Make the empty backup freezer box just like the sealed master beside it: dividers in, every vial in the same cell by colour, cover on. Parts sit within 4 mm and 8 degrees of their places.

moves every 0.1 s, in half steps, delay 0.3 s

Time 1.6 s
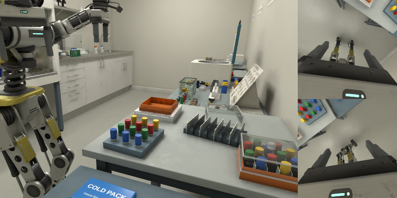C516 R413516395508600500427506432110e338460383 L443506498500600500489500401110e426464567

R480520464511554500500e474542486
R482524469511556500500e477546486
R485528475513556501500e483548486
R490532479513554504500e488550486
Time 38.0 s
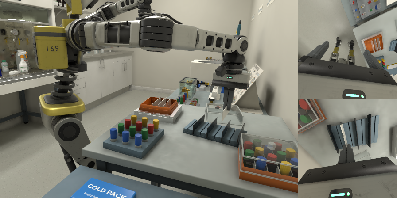C516 R563559429500600499413500550001e502498392 L491506543500600500552500415110e435464587

R407502580500492503500
R405504578499490504500
R407502580497490503500
R408502578499492501500
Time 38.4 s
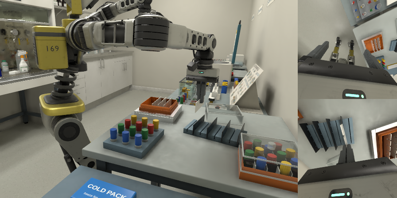C516 R540558449500600498410501544001e500497390 L491506543500600500552500415110e435464587

R407502577500492503500
R407502577500492503500e538484550
R411504575500492503500e542482560
R422504567e539492563
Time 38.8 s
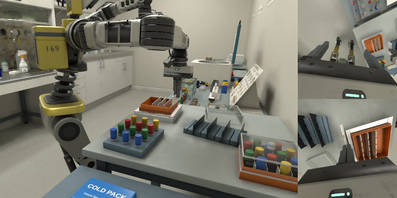C516 R520558466499600497407501537001e505497396 L491506543500600500552500415110e435464587

R435506554
R457506536
R474506522
R489504512500498500500
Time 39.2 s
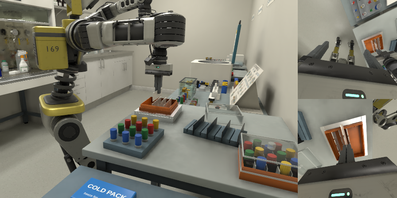C516 R505559479499600496406500535001e514494410 L491506543500600500552500415110e435464587

hold
R500500500
hold
hold
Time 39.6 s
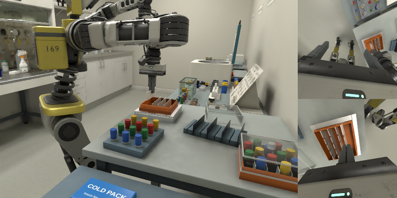C516 R502560482499600496406500534001e516495414 L491506543500600500552500415110e435464587

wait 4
R501510504
R500520506
R500518503
R501512501
R500508503
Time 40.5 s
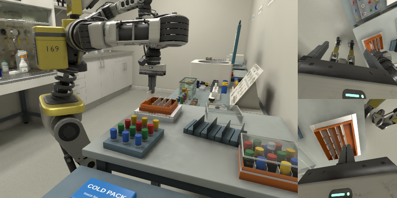C516 R502562482499600496406500534001e516495415 L491506543500600500552500415110e435464587

R500504503
R500504503503500500500
R500506500504500499500
R499512499506500497500
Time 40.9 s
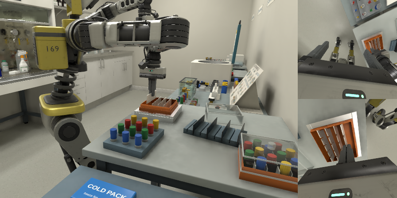C516 R502564483499600496406500534001e517496415 L491506543500600500552500415110e435464587

R499516499504500499500
R499522499
R499524499
R500522500
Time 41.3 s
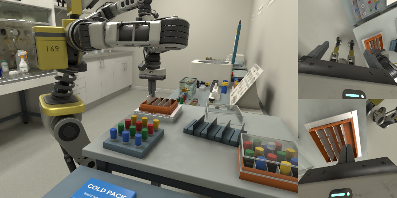C516 R502567483500600500406501534001e516498414 L491506543500600500552500415110e435464587

R500518500
R500512500
hold
hold
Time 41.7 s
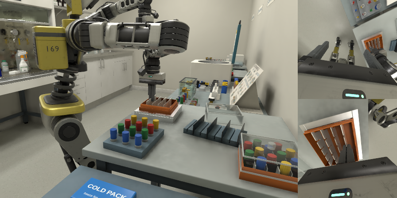C516 R502571483500600500406500534001e516500414 L491506543500600500552500415110e435464587

R500502500500500500511
hold
hold
hold
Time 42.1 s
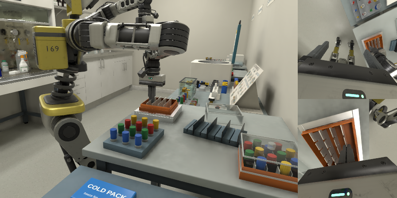C516 R502572483500600500406500534012e516500414 L491506543500600500552500415110e435464587

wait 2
R501472499
R508450491
R539456463500504500500
R568474432500508500500e456488422
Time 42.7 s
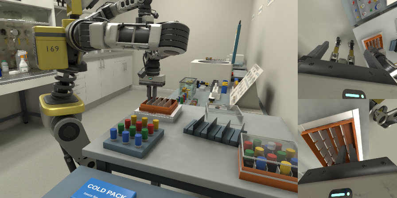C516 R502570483500600500406500534012e516499414 L491506543500600500552500415110e435464587

R583488414500510500500
R587498412500512500500
R587502412500514500500
R587502412500514500500
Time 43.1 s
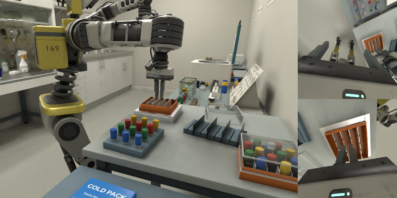C516 R517563467500600500408500540012e507497399 L491506543500600500552500415110e435464587

R587504412500514500500
R585510415499512499500
R574518426499508499500
R558526442
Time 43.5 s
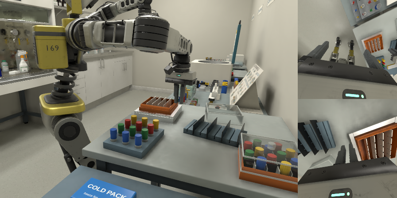C516 R534563450499600501413499549012e498498388 L491506543500600500552500415110e435464587

R535528467
R515524487
R504514496
R500506500
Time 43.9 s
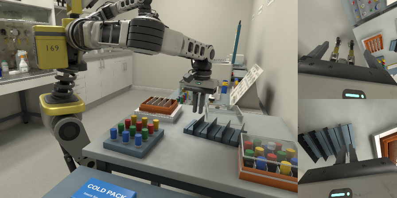C516 R547568436500600500415499552012e496499387 L491506543500600500552500415110e435464587

hold
hold
hold
R501512501
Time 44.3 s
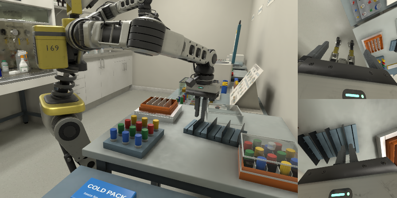C516 R547570436500600500414500552012e497499387 L491506543500600500552500415110e435464587

R501526501
R500528500
R500524500
R500516500
hold
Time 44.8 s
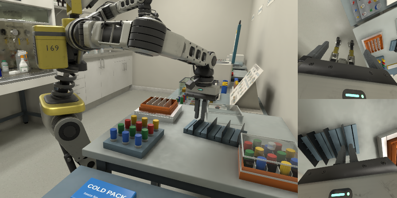C516 R547575436500600500414500552012e497500388 L491506543500600500552500415110e435464587

hold
R500500500500500500488
hold
hold
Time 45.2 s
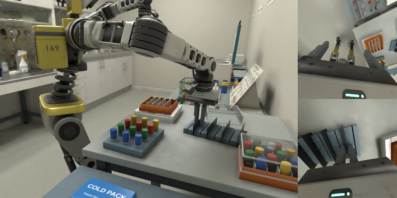C516 R547577436500600500414500552012e498500388 L491506543500600500552500415110e435464587

hold
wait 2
R500472500
R497442503500502500500
R488420519500508500500
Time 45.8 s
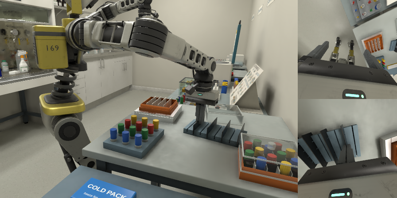C516 R547577436500600500415500552001e498500388 L491506543500600500552500415110e435464587

R477414536500518500500
R464444554499538501500
R456482569499554501500
R456498569499560501500e527490526 Le499500499
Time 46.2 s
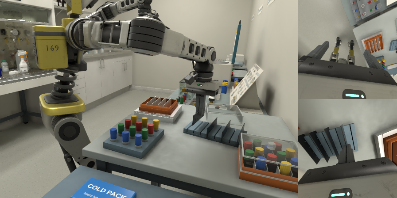C516 R546563439500600500417500556001e496499387 L491506543500600500552500415110e435464587

R459500563499562501500
R462500560500562503500
R460502559500562503500
R462502560500564503500
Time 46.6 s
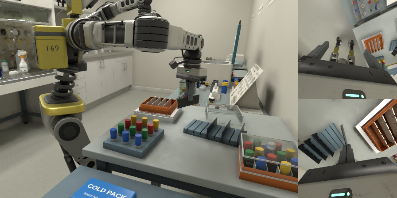C516 R537558453500600499445501584001e502497392 L491506543500600500552500415110e435464587

R460500562501564501500
R456500566501562501500e529490542
R455502570500560503500e534488555
R455504573500548503500e534490560
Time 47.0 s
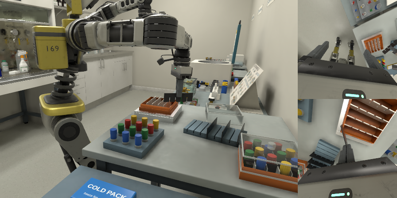C516 R528559467498600500490500600001e508496400 L491506543500600500552500415110e435464587

R455504570501534501500
R464504552500518500500
R478506532
R490504516
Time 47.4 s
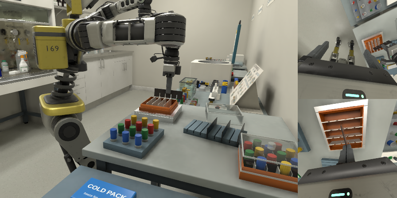C516 R518559482497600501529500596001e515494412 L491506543500600500552500415110e435464587

hold
hold
hold
hold
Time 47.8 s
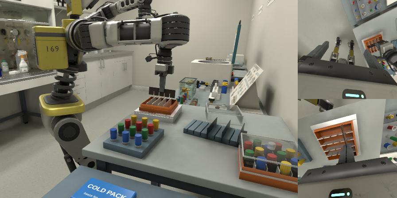C516 R514560489497600501534500594001e517494417 L491506543500600500552500415110e435464587

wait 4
R501504499
R504510499
R504512499
R503514500
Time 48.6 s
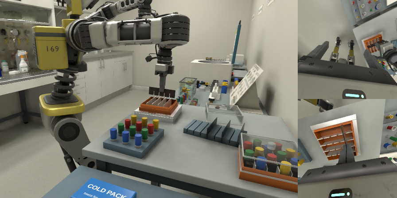C516 R514561489497600501534500594001e517494417 L491506543500600500552500415110e435464587

R503512500
R500510500
R501508499
R501506499
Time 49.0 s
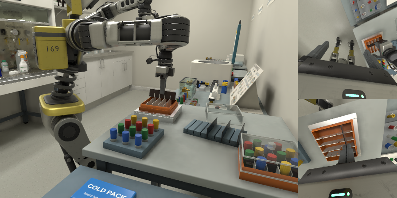C516 R515563488497600501534500594001e517495417 L491506543500600500552500415110e435464587

R503504500500500497500
R500506500499500496500
R500512500499500496500
R499516501499500496500
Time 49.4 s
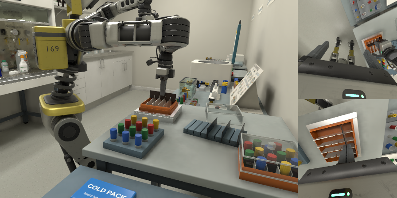C516 R515565488498600501534500594001e517496417 L491506543500600500552500415110e435464587

R499520501
R499524499
R500522500
R500518500
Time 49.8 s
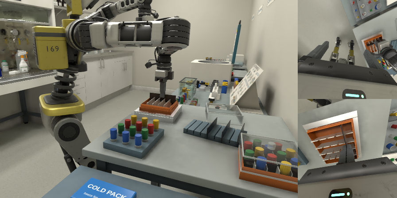C516 R515568488500600500534500594001e518497418 L491506543500600500552500415110e435464587

R500510500
R500504500
hold
hold
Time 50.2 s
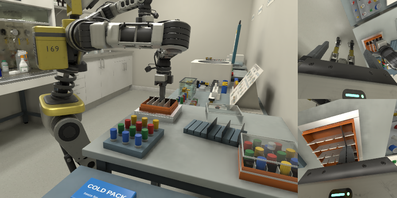C516 R515572488500600500534500594001e518499419 L491506543500600500552500415110e435464587

R500502500500500500511
hold
hold
hold
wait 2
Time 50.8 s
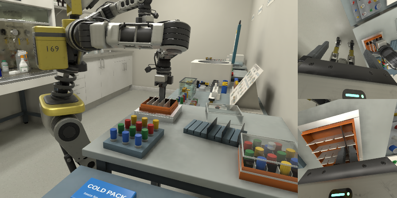C516 R515572488500600500534500594012e518499419 L491506543500600500552500415110e435464587

R501472499
R507450490500498500500
R532456458500480500500
R554474430500460500500
R561488420500448500500e463494429
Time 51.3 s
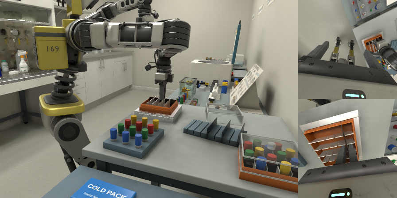C516 R515566487500600500533500594012e517497417 L491506543500600500552500415110e435464587

R557498424500442500500
R552500431500440500500
R551500433500438500500
R550500434499438499500
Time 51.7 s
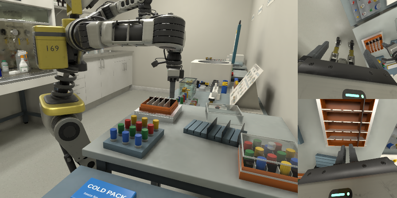C516 R529563469500600500492500600012e510496402 L491506543500600500552500415110e435464587

R548500435499440499500
R550500434500440500500
R554502430500440500500
R558506423499440499500
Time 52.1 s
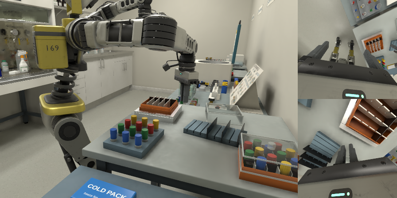C516 R538563456500600500453500588012e503497394 L491506543500600500552500415110e435464587

R561510420499442499500
R558520425500460500500
R548526438500482500500
R529528461499494499500
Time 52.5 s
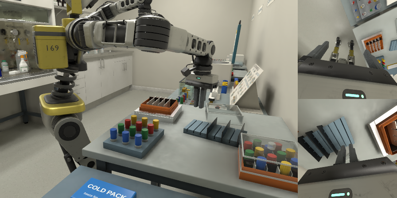C516 R552565437500600500417500557012e499498390 L491506543500600500552500415110e435464587

R514524483
R503514494
hold
hold
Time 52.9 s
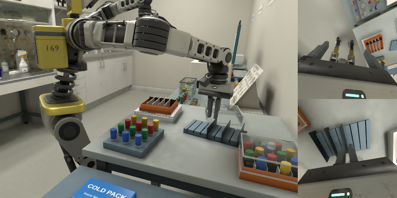C516 R558570429500600500415500552012e500499390 L491506543500600500552500415110e435464587

hold
R501500501
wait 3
R500512500
R500526500500498500500
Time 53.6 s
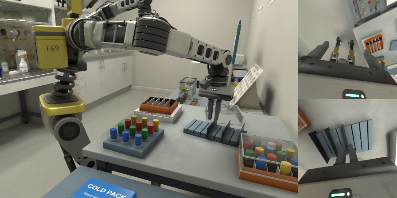C516 R558570430500600500415500553012e500499390 L491506543500600500552500415110e435464587

R500530500
R500524500
R500514500
R499506499
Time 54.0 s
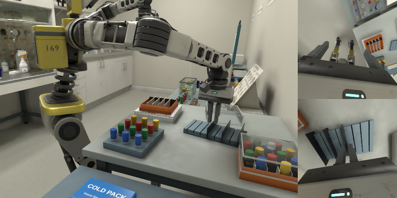C516 R558575430500600500414500552012e501500391 L491506543500600500552500415110e435464587

hold
hold
R500500500500500500488
hold
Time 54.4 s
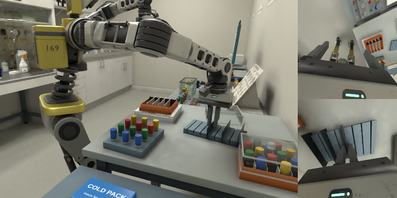C516 R558577430500600500414500552012e501500391 L491506543500600500552500415110e435464587

hold
hold
hold
hold
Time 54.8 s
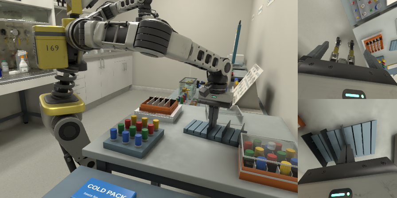C516 R558577429500600500415500552001e501500391 L491506543500600500552500415110e435464587

R500472500
R497442503500502500500
R485420516500508500500
R470414535500518500500
R452444556499536501500
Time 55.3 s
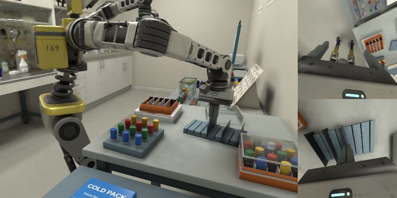C516 R557568430500600500415500553001e500500390 L491506543500600500552500415110e435464587

R438480570500552503500
R436498572500560503500e510492510 Le499500499
R440502565499564501500
R445500560499564501500
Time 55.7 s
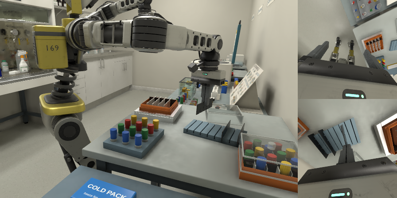C516 R546558443500600500435500576001e499498389 L491506543500600500552500415110e435464587

R445502560500562503500
R446502562500564503500
R445500563500564503500
R440500568501562501500
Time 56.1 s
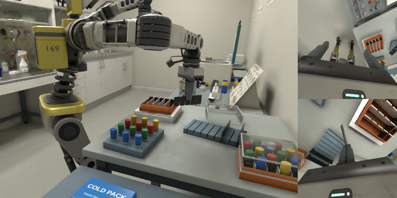C516 R534558457498600499478500598001e502497393 L491506543500600500552500415110e435464587

R436502572501560501500e530490540
R435502573500548503500e535486550
R440502568501534501500e532488553
R456506549501518501500
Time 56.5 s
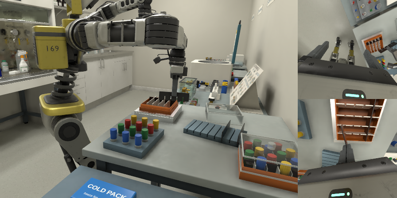C516 R522559471497600500519500598001e508496400 L491506543500600500552500415110e435463587

R474506530
R488504513
R496502504
hold
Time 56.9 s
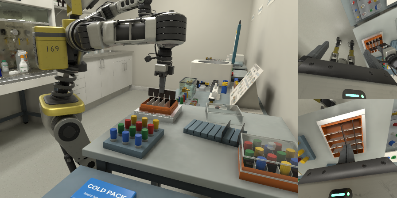C516 R512560482497600501534500594001e514494410 L491506543500600500552500415110e435464587

hold
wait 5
R503504500
R504508499
R504512499
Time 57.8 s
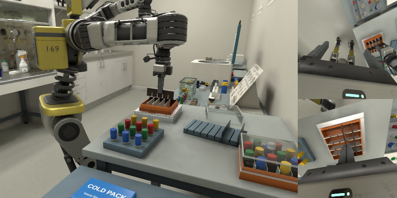C516 R512560483497600502534500594001e514494410 L491506543500600500552500415110e435464587

R503512500
R500512500
R500512500
R501508499
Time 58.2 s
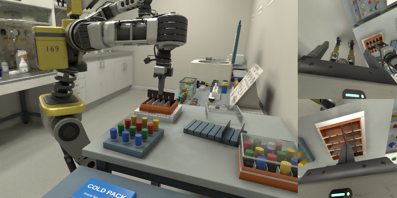C516 R512562482497600502534500594001e514495410 L491506543500600500552500415110e435464587

R504504499
R501504499499502499500
R500508500499502496500
R499512501497500494500
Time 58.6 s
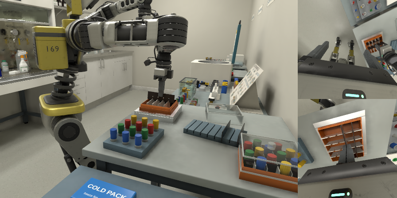C516 R513564482497600502534500594001e515496410 L491506543500600500552500415110e435464587

R497514500499500496500
R497520500
R500524500
R500522500
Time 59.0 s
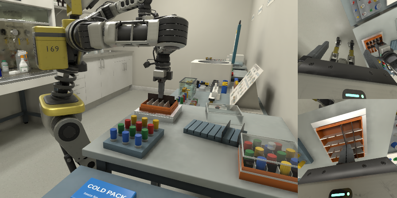C516 R513566482500600500534500594001e515496412 L491506543500600500552500415110e435464587

R500518500
R500512500
hold
hold
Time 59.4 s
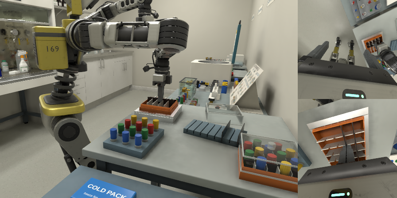C516 R512572482500600500534500594001e515498412 L491506543500600500552500415110e435464587

R500500500500500500511
hold
hold
hold
hold
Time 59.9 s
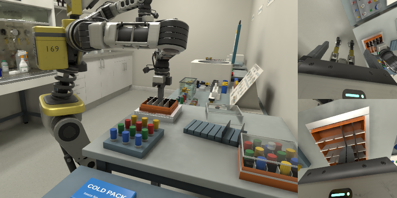C516 R512572482500600500535500594012e516498412 L491506543500600500552500415110e435464587

hold
R503474497
R510450490500496500500
R537456461500480500500
R568474432500462500500
R578490419500448500500
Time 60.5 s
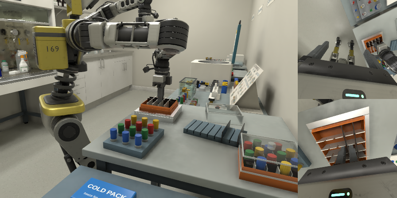C516 R513568482500600500534500594012e515497410 L491506543500600500552500415110e435464587

R575498422500440500500e464496451
R569500428499438499500e471500461
R568500432499438499500e475504471
R567502431499438499500
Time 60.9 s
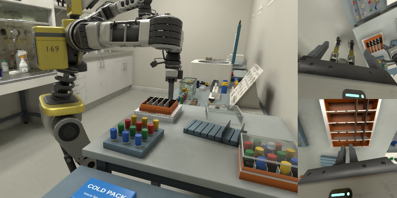C516 R527563467500600500504500600012e506496397 L491506543500600500552500415110e435464587

R567500431500438500500
R567500431500438500500
R571500429499438499500
R576504424499440499500
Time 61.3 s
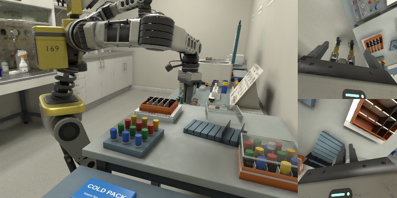C516 R542563451500600500458500591012e501497392 L491506543500600500552500415110e435464587

R578510419500444500500
R571520427500462500500
R558526442500482497500
R536528465500492497500
